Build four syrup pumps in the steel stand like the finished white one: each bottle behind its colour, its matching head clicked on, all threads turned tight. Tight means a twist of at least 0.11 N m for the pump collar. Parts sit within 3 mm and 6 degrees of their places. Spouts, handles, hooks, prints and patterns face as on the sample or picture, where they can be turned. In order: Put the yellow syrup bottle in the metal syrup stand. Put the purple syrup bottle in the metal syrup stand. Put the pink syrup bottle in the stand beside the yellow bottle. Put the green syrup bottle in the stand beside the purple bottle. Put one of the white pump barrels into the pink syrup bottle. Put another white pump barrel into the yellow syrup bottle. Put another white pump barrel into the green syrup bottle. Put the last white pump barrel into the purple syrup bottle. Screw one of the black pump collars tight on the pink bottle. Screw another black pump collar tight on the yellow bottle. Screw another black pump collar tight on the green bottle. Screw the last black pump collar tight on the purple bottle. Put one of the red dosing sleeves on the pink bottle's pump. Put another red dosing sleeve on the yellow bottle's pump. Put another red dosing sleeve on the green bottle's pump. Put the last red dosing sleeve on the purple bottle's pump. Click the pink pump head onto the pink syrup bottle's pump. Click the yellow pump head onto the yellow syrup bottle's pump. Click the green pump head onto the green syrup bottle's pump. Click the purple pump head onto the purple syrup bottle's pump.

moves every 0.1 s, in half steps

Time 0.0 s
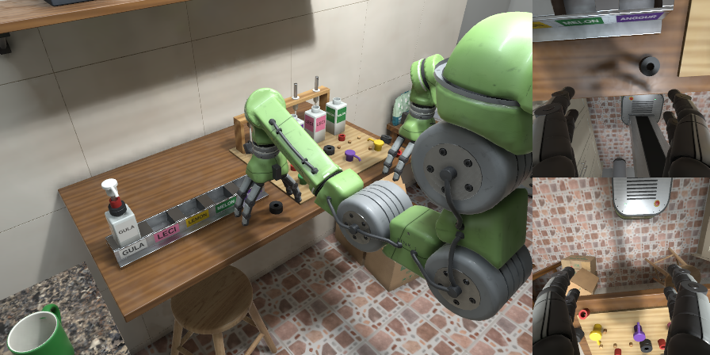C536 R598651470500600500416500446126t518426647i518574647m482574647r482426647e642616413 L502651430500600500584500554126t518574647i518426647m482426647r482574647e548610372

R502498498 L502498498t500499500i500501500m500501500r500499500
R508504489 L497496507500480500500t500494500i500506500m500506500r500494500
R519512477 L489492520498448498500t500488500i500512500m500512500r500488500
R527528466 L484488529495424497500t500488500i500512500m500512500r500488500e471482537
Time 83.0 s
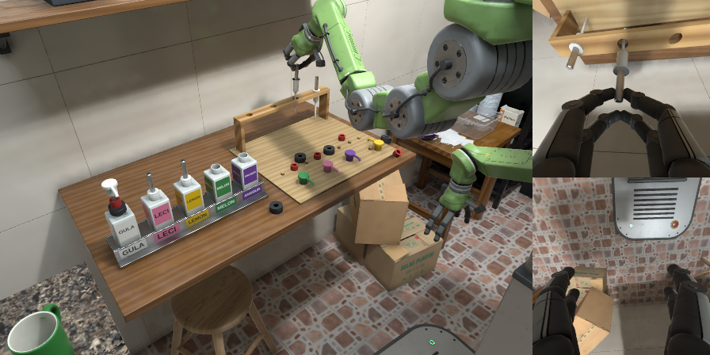C536 R643720483500600500416500446126t518426647i518574647m482574647r482426647e684622428 L523606558466573560413500450006t518508646i518486646m482494645r482504646e564602458

L499418494500498500500
L494434487500496500500
L485452468500494500500
L474464447500490500500
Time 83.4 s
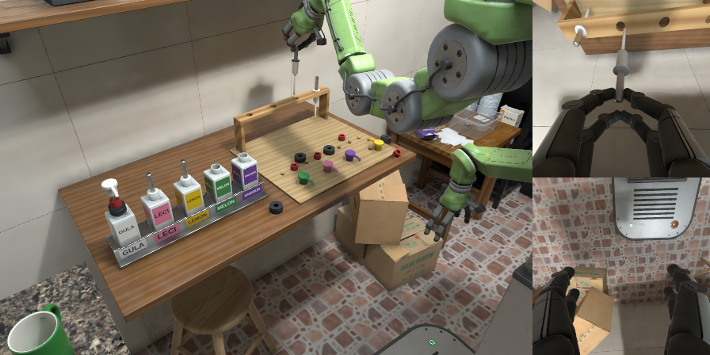C536 R643720483500600500416500446126t518426647i518574647m482574647r482426647e684622428 L521592555465573559414500448006t518508646i518486646m482494645r482504646e563595461

L461476427500486500500
L452482410498482500500
L447490401498478500500
Re498498502 L447494399500476500500e481528468
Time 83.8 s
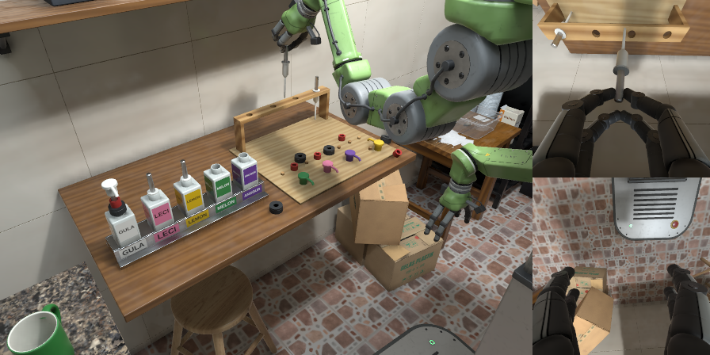C536 R643720483500600500416500446126t518426647i518574647m482574647r482426647e684622428 L512588537458573554421500438006t518508646i518486646m482494645r482504646e559598455

L447500401500474500500
L447502401498472500500
L447502399498470500500
L447502399498470500500
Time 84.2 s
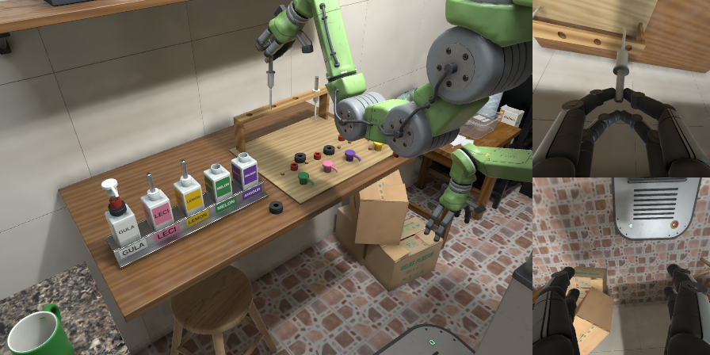C536 R643720483500600500416500446126t518426647i518574647m482574647r482426647e683621428 L500588516448573545435501424006t518508646i518486646m482494645r482504646e556604447

L447502399498470500500
L447504399498470500500
L447504399498470500500
L447504399498472500500
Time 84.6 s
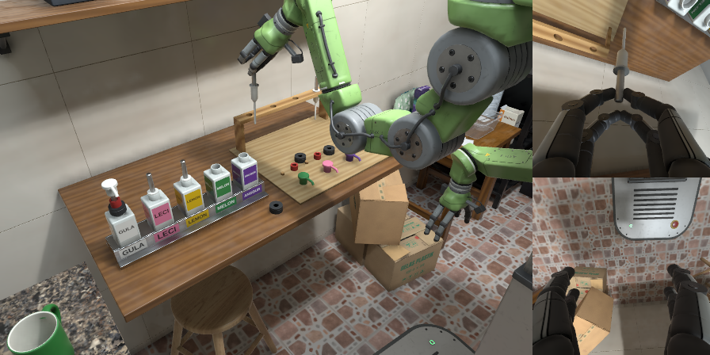C536 R643720483500600500416500446126t518426647i518574647m482574647r482426647e683621428 L489589495440573533452500412006t518508646i518486646m482494645r482504646e553607439

L447504399500472500500
L447504399500474500500
L447502401498476500500
L447504401498478500500
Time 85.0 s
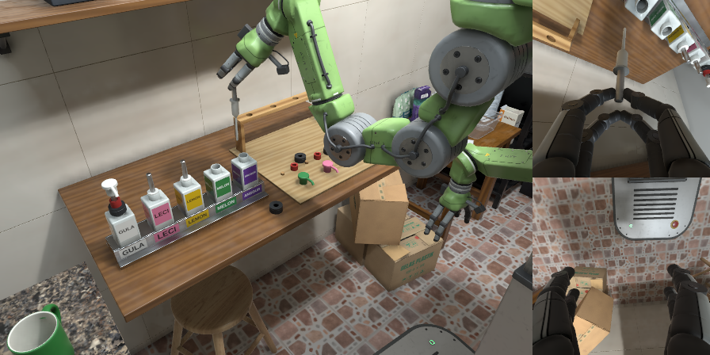C536 R643720483500600500416500446126t518426647i518574647m482574647r482426647e683621428 L477590473435573522469500405006t518508646i518486646m482494645r482504646e548608431

L449506402500480500500
L454508410500484500500
L466508430498488500500
L479508455
